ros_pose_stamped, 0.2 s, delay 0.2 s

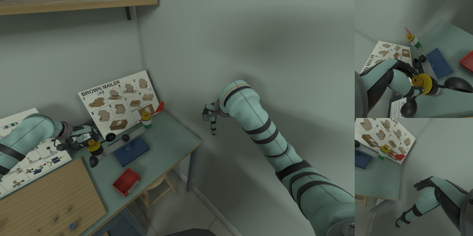R 452 -215 302, 0 0 -100, 100 -2 -1, 81, tips 13 -10 103, 18 89 104, 3 90 105. L 543 266 186, -1 2 -100, -76 65 2, 28, tips 13 -19 104, 20 -60 105, 5 -60 105. Base. Camera 100 -16 685, 71 -15 -68, -20 -98 1
right_pose: {position: {x: 0.4523, y: -0.2148, z: 0.3023}, orientation: {x: -0.716, y: -0.699, z: 0.000, w: 0.003}}
right_gripper: {position: 0.0806}
right_thumb: {thumb_x: 0.0127, thumb_y: -0.0104, thumb_z: 0.1033}
right_index: {index_x: 0.0178, index_y: 0.0890, index_z: 0.1043}
right_middle: {middle_x: 0.0034, middle_y: 0.0896, middle_z: 0.1053}
left_pose: {position: {x: 0.5430, y: 0.2663, z: 0.1858}, orientation: {x: -0.421, y: 0.907, z: 0.010, w: 0.000}}
left_gripper: {position: 0.0283}
left_thumb: {thumb_x: 0.0129, thumb_y: -0.0190, thumb_z: 0.1045}
left_index: {index_x: 0.0199, index_y: -0.0601, index_z: 0.1054}
left_middle: {middle_x: 0.0049, middle_y: -0.0598, middle_z: 0.1053}
base: {forward: 0.0000, left: 0.0000, turn_left: 0.000}

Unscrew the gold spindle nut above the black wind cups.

right_pose: {position: {x: 0.4525, y: -0.2149, z: 0.3022}, orientation: {x: -0.716, y: -0.699, z: 0.001, w: 0.003}}
right_thumb: {thumb_x: 0.0126, thumb_y: -0.0103, thumb_z: 0.1033}
left_pose: {position: {x: 0.5447, y: 0.2657, z: 0.1860}, orientation: {x: -0.023, y: 1.000, z: 0.003, w: 0.000}}
left_gripper: {position: 0.0282}
left_thumb: {thumb_x: 0.0130, thumb_y: -0.0191, thumb_z: 0.1045}
left_index: {index_x: 0.0197, index_y: -0.0600, index_z: 0.1054}
left_middle: {middle_x: 0.0049, middle_y: -0.0599, middle_z: 0.1052}
base: {forward: 0.0000, left: 0.0001, turn_left: 0.001}
